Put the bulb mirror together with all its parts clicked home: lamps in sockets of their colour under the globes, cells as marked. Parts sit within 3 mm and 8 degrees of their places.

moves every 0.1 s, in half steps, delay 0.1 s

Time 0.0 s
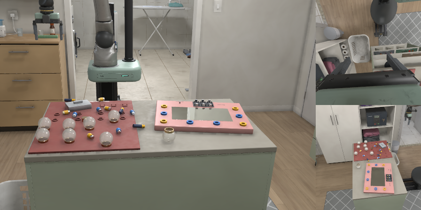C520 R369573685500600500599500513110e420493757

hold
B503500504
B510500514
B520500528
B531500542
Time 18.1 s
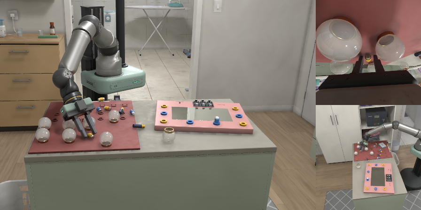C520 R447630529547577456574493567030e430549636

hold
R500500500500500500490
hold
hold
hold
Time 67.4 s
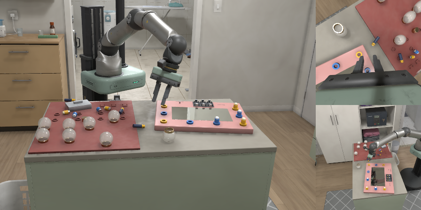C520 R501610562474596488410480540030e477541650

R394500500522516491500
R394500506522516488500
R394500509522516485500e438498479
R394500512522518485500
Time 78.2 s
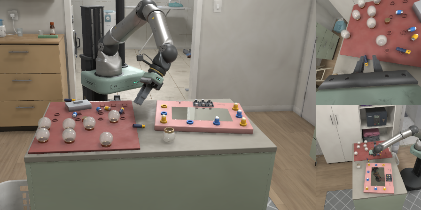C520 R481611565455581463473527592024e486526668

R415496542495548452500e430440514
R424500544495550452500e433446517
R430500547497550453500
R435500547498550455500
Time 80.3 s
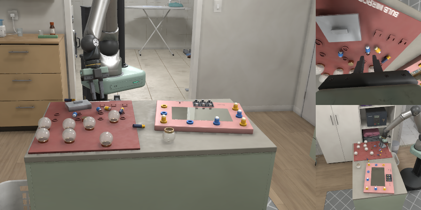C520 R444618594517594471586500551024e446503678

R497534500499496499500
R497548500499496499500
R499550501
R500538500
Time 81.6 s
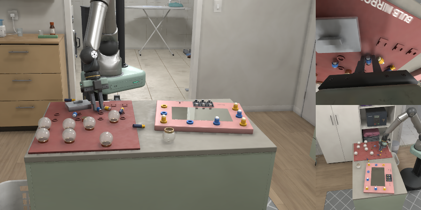C520 R444631594518594471585500553020e443508670

hold
hold
hold
R500484500
R504468498503502497500
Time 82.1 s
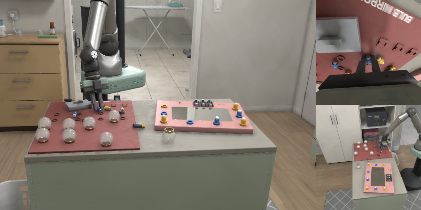C520 R444629594518594471585500553016e443507671

R527448495509510487500
R549440488519522477500e526494513
R567446486528532469500
R580462484535536462500
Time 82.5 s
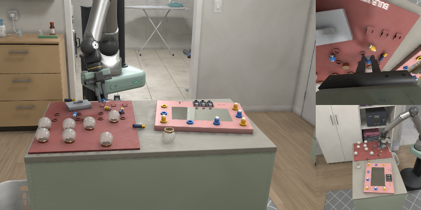C520 R454617592529593480590480538016e448506673

R583474484539538463500
R583480484542538466500
R583486487547538467500
R580488487548536468500
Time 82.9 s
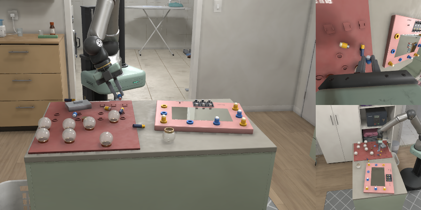C520 R472613588550587498587450498016e451512665

R577490487550534472500
R576494488553532475500
R575496490556530478500
R572498490559528481500
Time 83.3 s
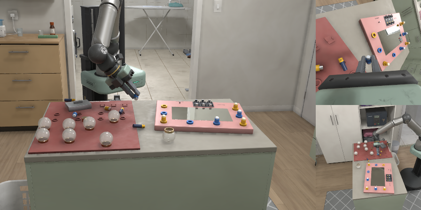C520 R489611586567573516571444456016e454523654

R569500487560526485500
R565502486560522488500
R563504487562520489500
R560506488560518490500
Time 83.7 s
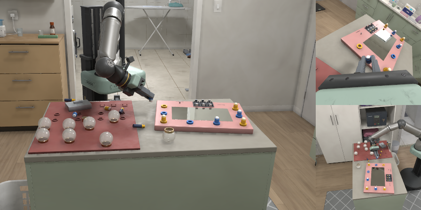C520 R504611583577554533555468423016e456538643

R552510488555514493500
R542514487549510496500
R528522490535506497500
R518530495521504498500
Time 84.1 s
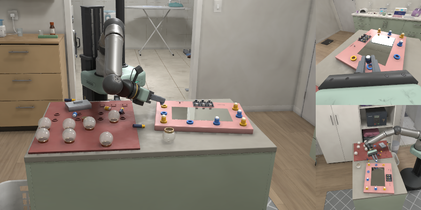C520 R514615580582537544549496413016e457554636

R507526498
R501520499
hold
R500504500
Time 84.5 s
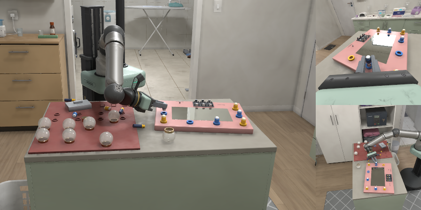C520 R515619580582535545548500412016e457558634

hold
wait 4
R500506500
R500510500501500501500
R500514500
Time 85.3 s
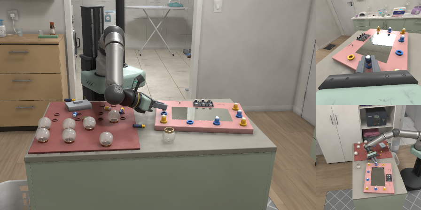C520 R515620580582535545548500412016e457559634

R500514500
R500508500
hold
hold
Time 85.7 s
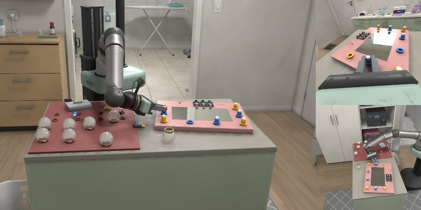C520 R515622580582535545548500412016e457560634

R500510500
R500522500
R500526500
R500534500
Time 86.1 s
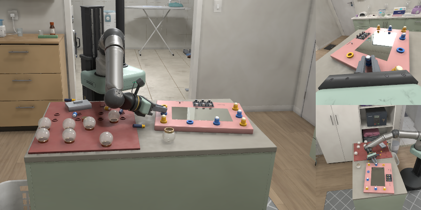C520 R515623580583533545548499412016e456562633

R500536500
R500530500
R500514500
R500500500
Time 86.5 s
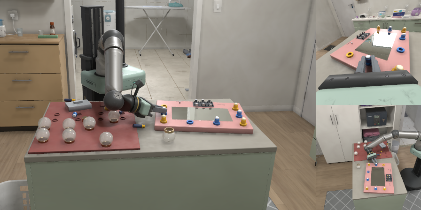C520 R515624580583533545548500412016e456563633

R500496500e510486507
Re509494502
R500496500500500500500
hold
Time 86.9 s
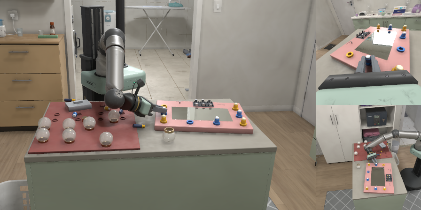C520 R515624580582535545548500412016e457561634

R500496500500500500510
R500496500500500500508
R500498500
hold
R500498500
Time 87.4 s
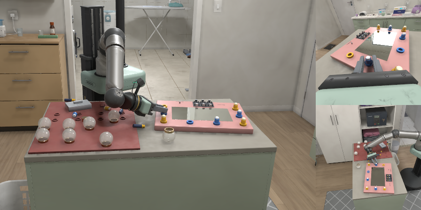C520 R515623580582535545548500412024e457561634

R500484500
R496470502496500499500
R482462505479496497500
R468462508459492492500
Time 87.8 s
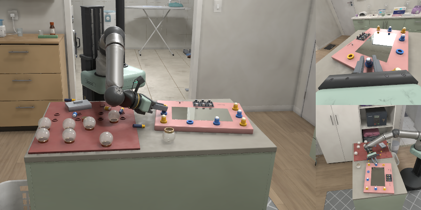C520 R514619580582536544548497412024e457555636

R458470510443488491500
R451478512436484493503
R450484513435480494500
R448490512435478497503e490436537
